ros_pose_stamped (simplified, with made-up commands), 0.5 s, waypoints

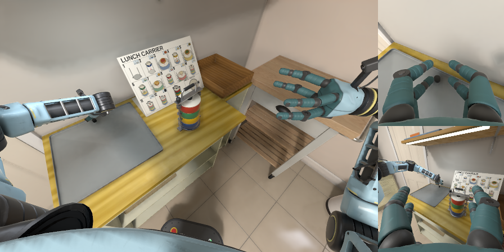R 440 -154 354, 12 99 -7, 99 -13 -3, 112, tips 19 -66 131, 19 66 131, -19 66 131, -19 -66 131. L 507 585 72, 22 78 -59, 96 -27 0, 27, tips 19 22 131, 19 -22 131, -19 -22 131, -19 22 131. Base. Camera 128 16 567, 61 12 -78, 20 -98 0
right_pose: {position: {x: 0.4404, y: -0.1541, z: 0.3539}, orientation: {x: -0.556, y: -0.476, z: -0.504, w: 0.459}}
right_gripper: {position: 0.1117}
right_thumb: {thumb_x: 0.0186, thumb_y: -0.0658, thumb_z: 0.1312}
right_index: {index_x: 0.0186, index_y: 0.0657, index_z: 0.1312}
right_middle: {middle_x: -0.0186, middle_y: 0.0657, middle_z: 0.1312}
right_ring: {ring_x: -0.0186, ring_y: -0.0657, ring_z: 0.1312}
left_pose: {position: {x: 0.5071, y: 0.5853, z: 0.0723}, orientation: {x: -0.710, y: -0.541, z: -0.360, w: 0.272}}
left_gripper: {position: 0.0273}
left_thumb: {thumb_x: 0.0186, thumb_y: 0.0217, thumb_z: 0.1311}
left_index: {index_x: 0.0186, index_y: -0.0218, index_z: 0.1312}
left_middle: {middle_x: -0.0186, middle_y: -0.0221, middle_z: 0.1313}
left_ring: {ring_x: -0.0186, ring_y: 0.0222, ring_z: 0.1310}
base: {forward: 0.0000, left: 0.0000, turn_left: 0.000}

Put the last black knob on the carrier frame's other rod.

right_pose: {position: {x: 0.4402, y: -0.1544, z: 0.3539}, orientation: {x: -0.555, y: -0.476, z: -0.504, w: 0.459}}
left_pose: {position: {x: 0.5008, y: 0.6026, z: 0.0555}, orientation: {x: -0.696, y: -0.558, z: -0.354, w: 0.280}}
left_gripper: {position: 0.0271}
left_index: {index_x: 0.0186, index_y: -0.0215, index_z: 0.1311}
left_middle: {middle_x: -0.0186, middle_y: -0.0222, middle_z: 0.1312}
left_ring: {ring_x: -0.0186, ring_y: 0.0221, ring_z: 0.1310}
base: {forward: 0.0003, left: 0.0002, turn_left: 0.000}
